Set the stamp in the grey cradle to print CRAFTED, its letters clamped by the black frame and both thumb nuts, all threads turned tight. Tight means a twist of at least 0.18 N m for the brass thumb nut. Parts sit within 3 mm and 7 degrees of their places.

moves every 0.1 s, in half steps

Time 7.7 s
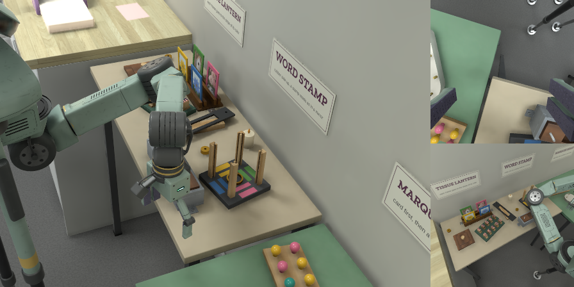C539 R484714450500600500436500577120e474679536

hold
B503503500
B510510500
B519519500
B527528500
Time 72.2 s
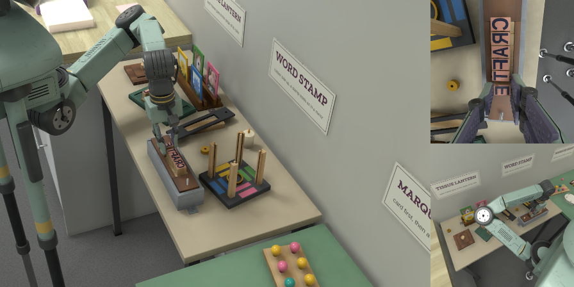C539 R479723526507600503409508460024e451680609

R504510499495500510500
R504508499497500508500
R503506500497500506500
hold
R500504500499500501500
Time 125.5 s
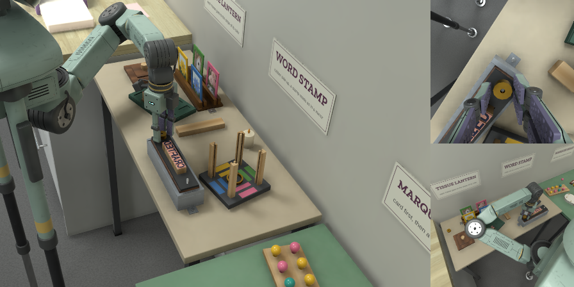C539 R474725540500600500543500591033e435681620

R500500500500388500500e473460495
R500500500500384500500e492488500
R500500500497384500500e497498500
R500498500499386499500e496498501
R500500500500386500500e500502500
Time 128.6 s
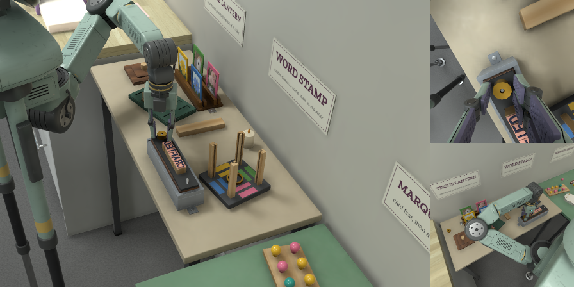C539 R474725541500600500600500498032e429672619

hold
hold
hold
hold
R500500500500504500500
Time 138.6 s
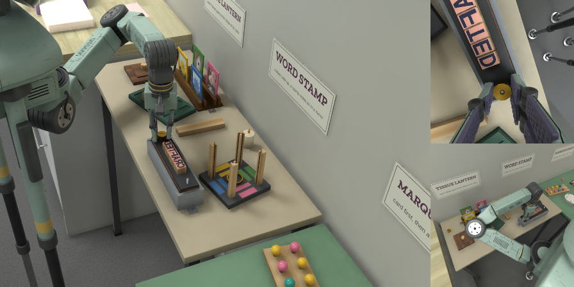C539 R474725540500600500400500497024e437685620

R500502500500616500500e496492498
R500502500500618500500e496496501
R500500500500618500500e504506499
R500500500500616500500e504508502
R500500500501616499500e503502500
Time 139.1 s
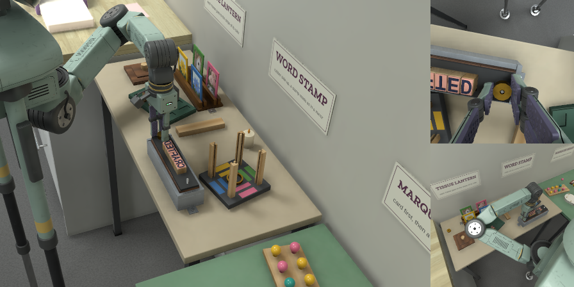C539 R474725541500600500453500588026e437685621

R501500499500618500500e503502500
R499500499500608500500e497496500
R499500499500588500500e503504500
R501500499500560500500
R501500499500530500500
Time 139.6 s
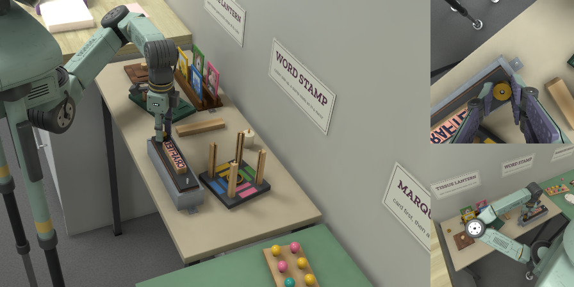C539 R474725541500600501523500597025e438686620

R500500497
R500500497499504499500
hold
R500500497500504500510
R500500497500504500507
hold
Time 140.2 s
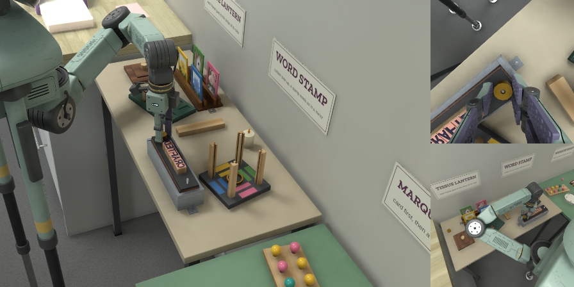C539 R474725540500600501528499596031e439686620

hold
R500494500
R500484500
R500468508500498500500e480470499
R499452523e456450503
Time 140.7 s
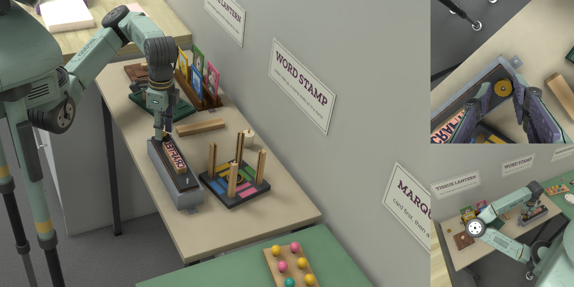C539 R474723540500600500529500596032e437684620

R498448548500494500500e442466514
R499460581500488500500e431500529
R497476602499478501512e408502534
R496478610500468500500e394488528
R495476609501460499500e402488518
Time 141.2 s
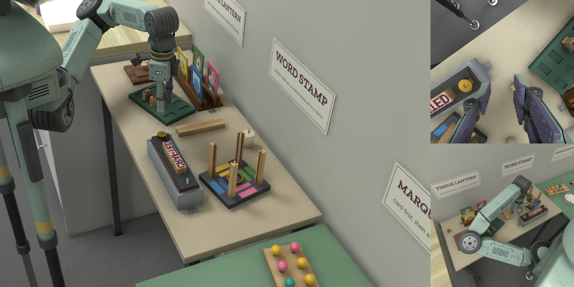C539 R473712562500600499513501599036e416679626

R498478609501454499500e416496513
R499480610501450501500e428498508
R496480610501448501500e435496504
R496482613501446501500
R496486613503446500500
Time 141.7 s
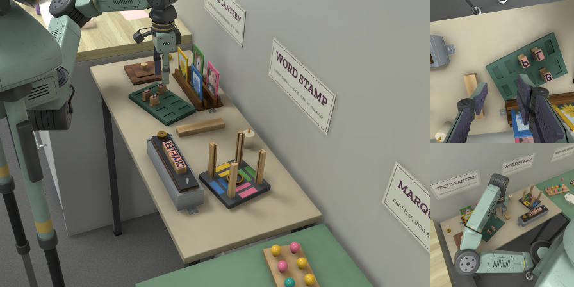C539 R472706591500600499469501595044e397679628

R499492613501446499500
R498494612501446499500
R498498612501446501500
R498500615501444501500e478490494
R498500612503446500500e483490494
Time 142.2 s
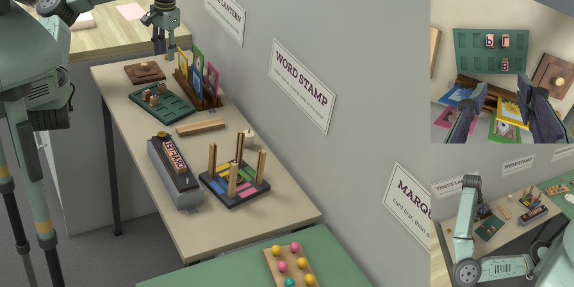C539 R471705617500600499431500573044e389679628

R498500612503448500500e493492496
R498500615501446499500e504494499
R499502613501446499500e510494499
R499502613503446500500
R501504615503446500500
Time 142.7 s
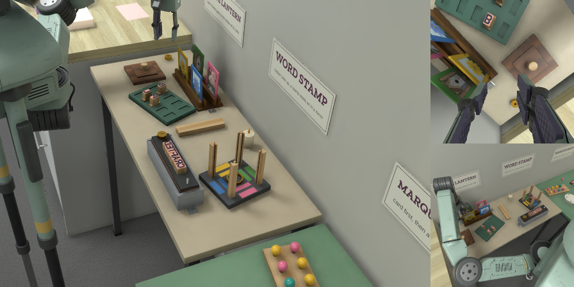C539 R470705650500600499404500527044e390677627

R501516606503448500500
R501536600503450500500
R502562584503456500500
R502586564503464500500
R503596544503474500500
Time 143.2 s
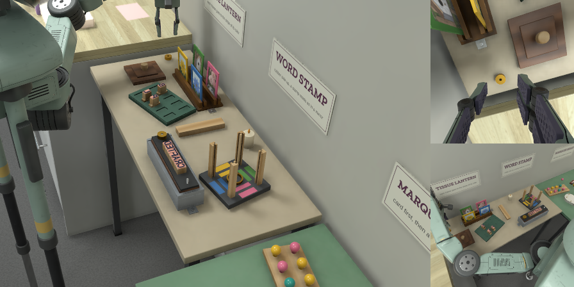C539 R470716673500600499401500486044e396682629

R503590530501484499500
R502570517501492499500
R501546510
R501522504
R501510501
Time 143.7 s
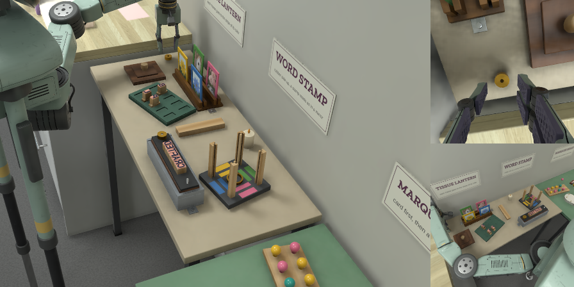C539 R470732678500600500402500478044e395690632

hold
hold
hold
R500508500
R501520499
R501532499
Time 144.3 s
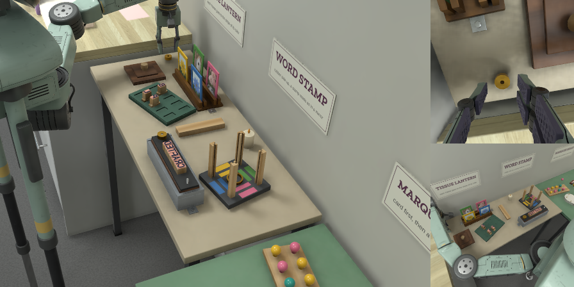C539 R470734678500600500402500478044e394691632

R501536499
R500532500
R500522500500500500474
R500512500
hold
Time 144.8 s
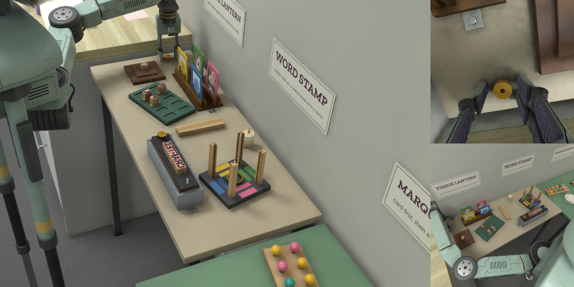C539 R470741678500600500402500479040e393694633

hold
hold
hold
hold
hold
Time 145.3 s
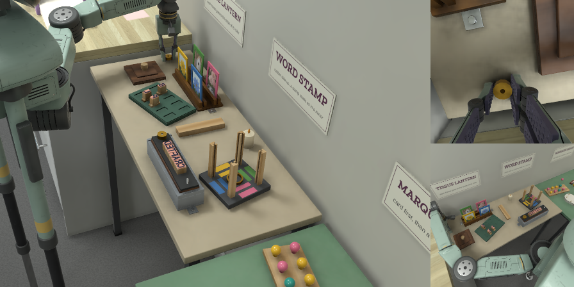C539 R470741678500600500402500479024e393694633

R500498500
R500488500
R500474497
R502450487500498500500
R504428475500496500500
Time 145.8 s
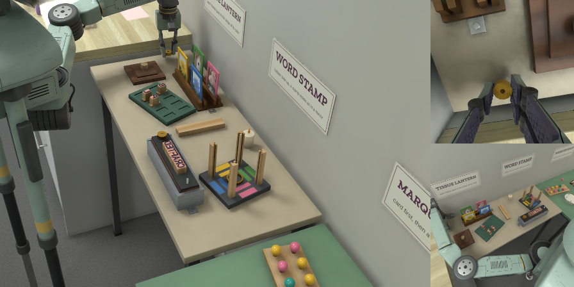C539 R470734677500600500403500478024e393692632

R506414453500492500500
R506412437500486500500
R508410430499480501500
R507408428499472501500
R508408427497464500500
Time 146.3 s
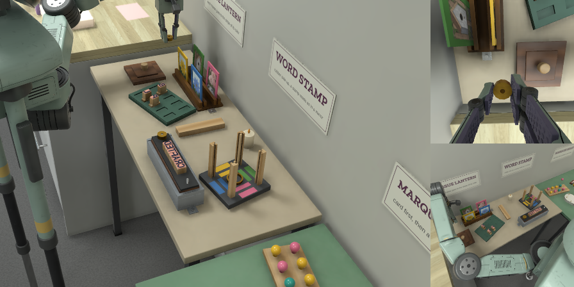C539 R472711660500600501408500461024e392679628

R508410427499458499500
R510412425500452500500
R510416420499450501500
R511432410497450500500
R513448400497450500500e503468480
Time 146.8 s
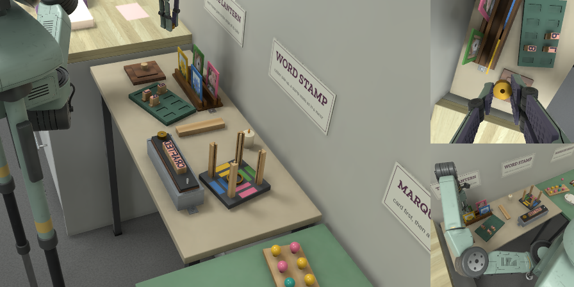C539 R475690638500600500433500426024e393664621

R512468393500448500500e502480487
R514486389500448500500e506492495
R514496383499448501500e511500500
R514500386497448500500e520504503
R514500383497448500500e527502502
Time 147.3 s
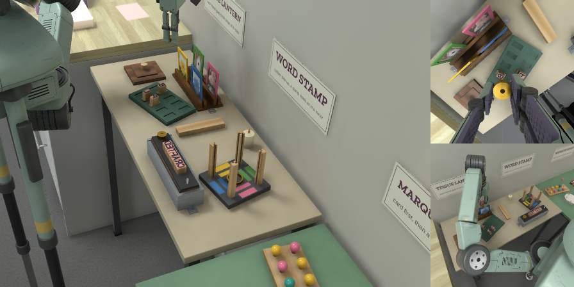C539 R478687611500600501470501405024e395662619

R515502384497450500500e534502501
R515506384499448499500e538498497
R515510384499448499500e547502497
R514516386497448500500e557506499
R514522386497448500500e562506496
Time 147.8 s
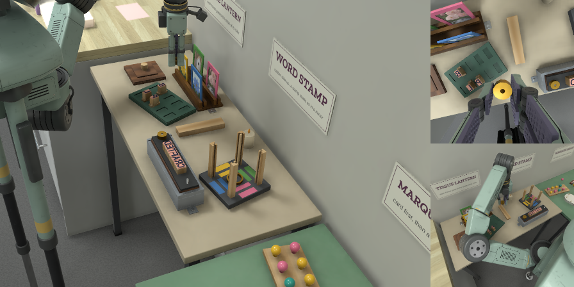C539 R481689582500600501515501401024e406661618

R514530386499446501500e569510495
R514532389500448500500e578516493
R515534390499448499500e587522490
R514536389499448499500e584512479
R513536391497448500500e584510470
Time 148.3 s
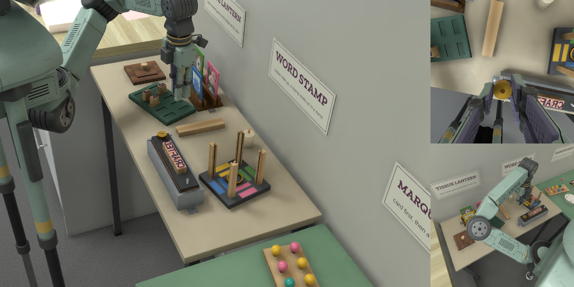C539 R485698549500600501562501421024e426664615

R514534389499448499500e592516463
R515534390499448499500e599524457
R514534389499450499500e599526448
R513534391497456500500e584510438
R514534389497462500500e580510430
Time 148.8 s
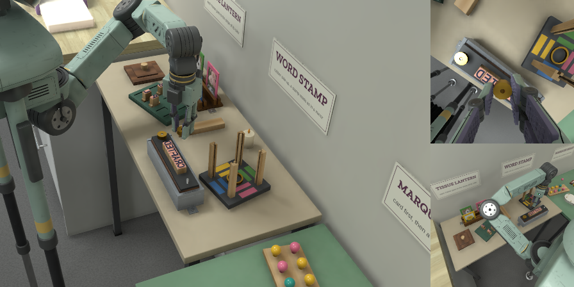C539 R488707520500600501589501454024e451668602

R513534391499468499500e570504426
R513534391499476499500e571510420
R512530401499484499500e565518423
R510526417499490499500e549516435
R507518444
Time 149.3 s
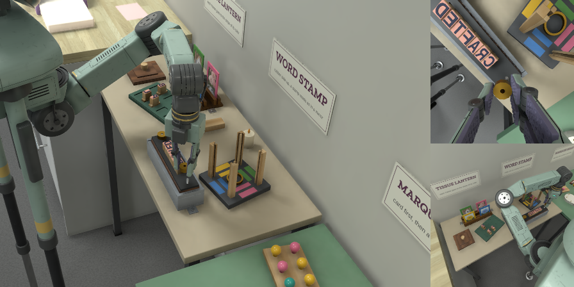C539 R491715497500600501595500469024e468671582

R507510466
R505504485
R502502496
hold
hold
hold
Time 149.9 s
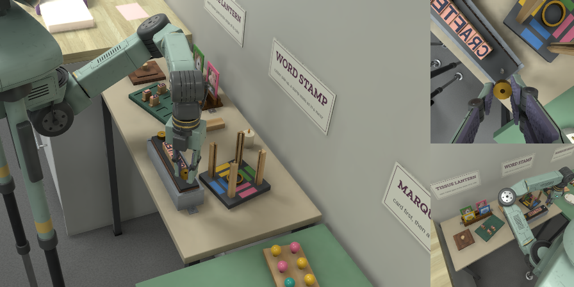C539 R492716492501600500595500470024e470671578

hold
R501502507
R504508513
R506514519
R506520521
R505520514
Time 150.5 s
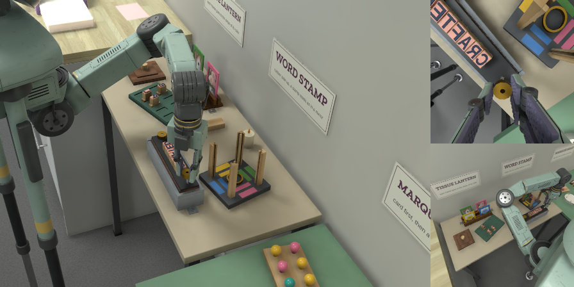C539 R493719495501600500595500470024e469673582

R503516506
R500512500
R500512500
hold
hold
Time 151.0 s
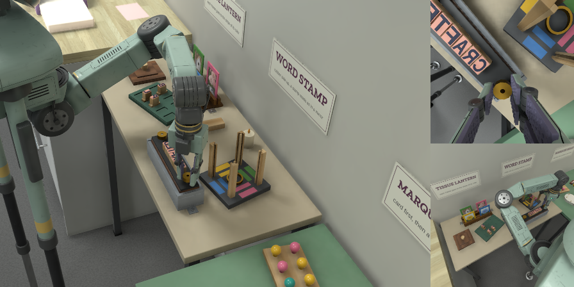C539 R493723496500600500595500470024e470674582

hold
R500506500500500500490
R500510500500504500500
R500510500500526500500
R500504500500556500500e516530499
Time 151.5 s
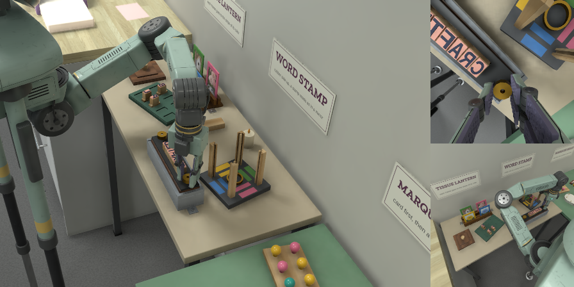C539 R493724496500600500591500458024e470675583

R500504500500586500500
R500504500500604500500
R500504500500614500500
R500504500500616500500e509520497
R501504499500618500500
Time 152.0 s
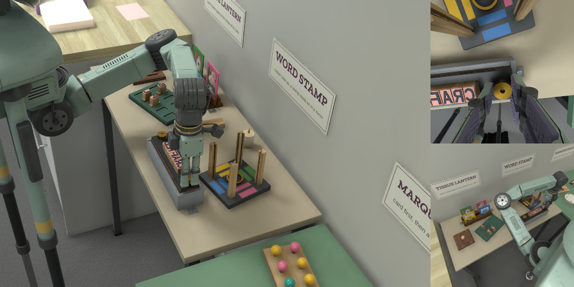C539 R493724496500600500518500402024e474684582

R501504499500616500500e500500500
R501504499500616500500
R501504499500618500500e501502499
R501504499500616500500e501504499
R500504497500618500500e499496499
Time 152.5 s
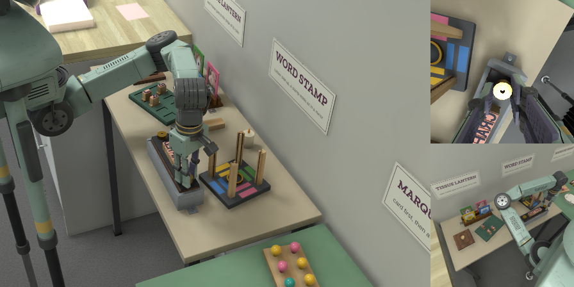C539 R493724496500600500425500434024e475685582

R500504497500618500500e501502499
R500504497500618500500e500498500
R500504497500620500500e501500499
R500504497500620500500e500498500
R499504499500618500500e500502500
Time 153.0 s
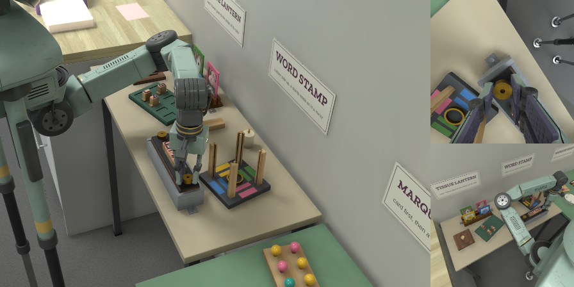C539 R493724496500600500405500532024e475684582

R499504499500616500500e504512499
R499504499500618500500e501504499
R499504499500618500500e501504501
R499504499500616500500e499496501
R499504499500618500500e501502499
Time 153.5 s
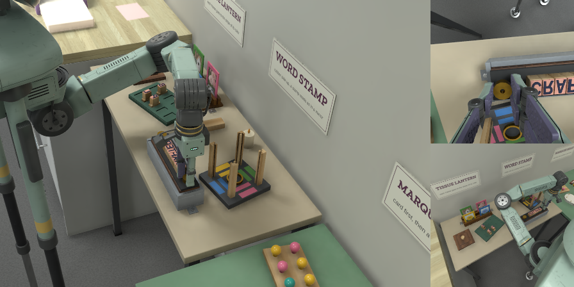C539 R493724496500600500469500595024e475685582

R499504499500618500500e497496503
R499504499500618500500e500502503
R499504499500618500500e499498501
R499504499500614500500
R497504500500600500500
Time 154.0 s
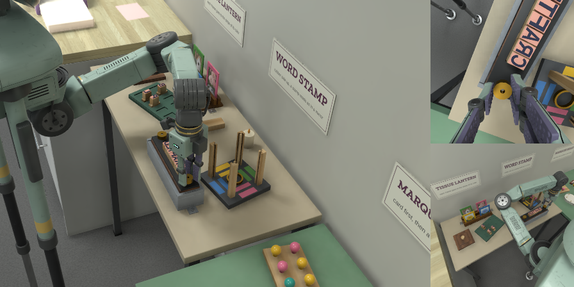C539 R493724496500600500573500569024e475685582

R500504500500578500500
R500504500500544500500
R500504500500516500500
R500504500500504500500
hold
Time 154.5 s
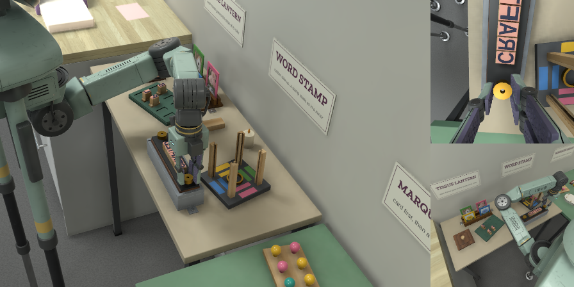C539 R493724496500600500589500547024e476689581

R500504500500500500510
R500504500500500500508
hold
hold
R500500500500496500500
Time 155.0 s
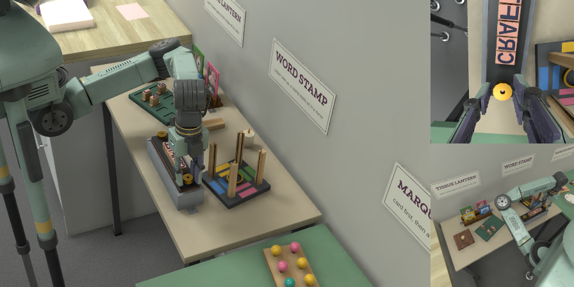C539 R493724496500600500589500546032e476689581

R500498500500472500500e494484503
R500496500500444500500
R500496500500416500500
R499498499499396501500
R500500500500386500500
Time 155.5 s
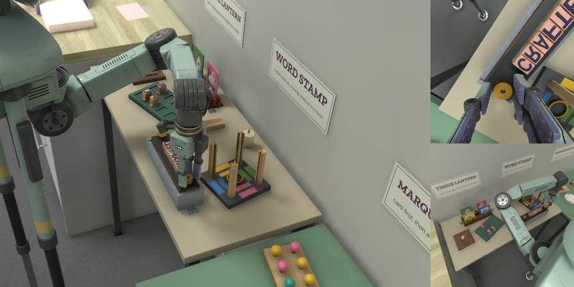C539 R493724496500600500541500591032e474683582

R500500500500382500500
R500500500500384500500e484468504
R500498500499386501500e490482501
R500500500500384500500e497496503
R500500500500386500500e499498501
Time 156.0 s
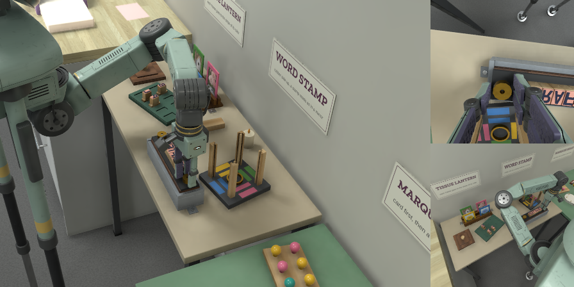C539 R493724496500600500442500581032e471676582

R501500499500386500500e503506500
R501500501500384500500e499498501
R500500500500384500500e501504501
R500500500500384500500e499500501
R500500500500386500500e501504501
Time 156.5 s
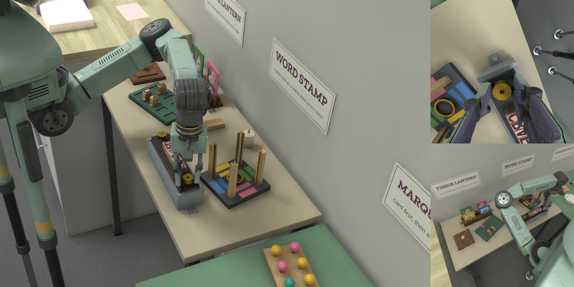C539 R493724496500600500400500502032e471676582

R501500501500382500500e497496503
R500500500500386500500e499498501
R500500500500386500500e503506500
R500500500500384500500e500500500
R499500501500386500500e500500500
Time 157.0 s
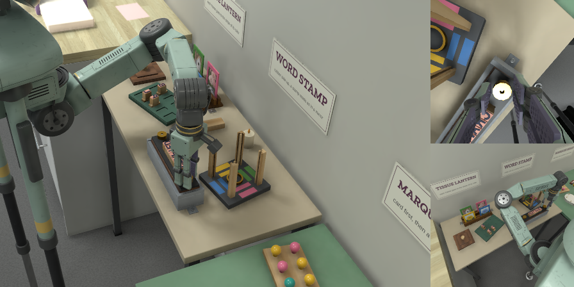C539 R493724496500600500458500409032e471676583

R499500501500384500500e497496500
R500500500500384500500e503506500
R500500500500384500500e499496499
R499500499500386500500e501500499
R500500500500384500500e500500500
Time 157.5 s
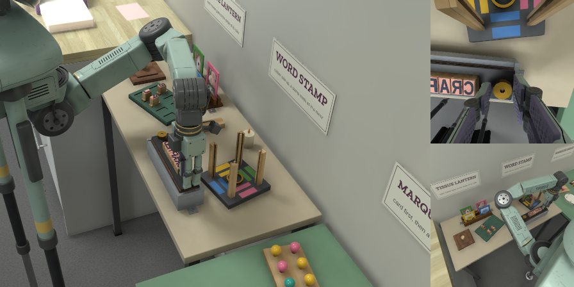C539 R493724496500600500557500418032e470676583

R500500500500388500500e503506500
R500500500500404500500
R499500499500424500500e492484500
R500500500500456500500
R500500500500484500500
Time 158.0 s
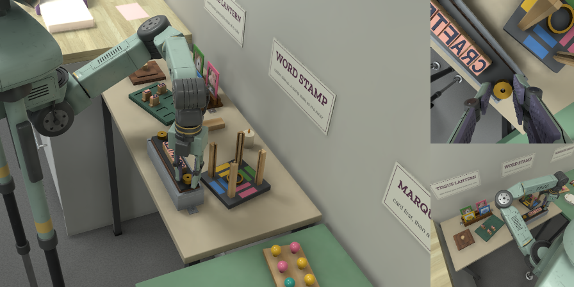C539 R493724496500600500595500470032e470674583

hold
R500500500
R500500500500500500483
hold
hold
hold
